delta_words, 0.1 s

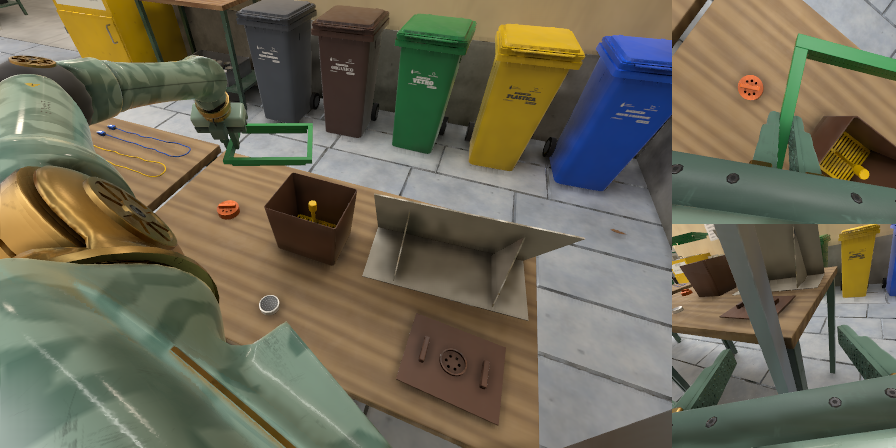R 381 647 -85, -8 15 99, 100 -2 8, 110. L -261 450 703, -3 92 38, 100 1 4, 12. Base. Head 48 47. Camera 739, 0 73 69, 100 0 0

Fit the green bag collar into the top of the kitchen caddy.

R right 0 L right 53 down 9 near 6 cw 9 close 12 B500500500
